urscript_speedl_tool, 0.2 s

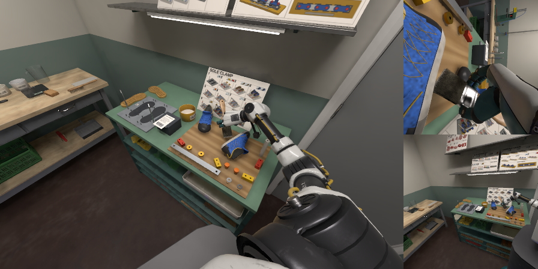R 138 563 637, -12 76 64, -99 -1 -17, 45, tips 15 16 125, 24 75 125, 6 76 125, -10 43 56, -22 42 51. Base. Head -30 45. Camera 670, 0 71 70, 100 0 0

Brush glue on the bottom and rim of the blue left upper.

speedl(in_tool([0.057, 0.001, -0.023, 0.00, 0.00, 0.00]), a=5)
rq_move(175)
set_thumb([0.000, 0.000, 0.000])
set_index([0.000, 0.000, 0.000])
set_middle([0.000, 0.000, 0.000])
set_ring([0.000, 0.000, 0.000])
set_little([0.000, 0.000, 0.000])
set_base([0.000, 0.000, 0.00])
set_head([0.00, 0.00])
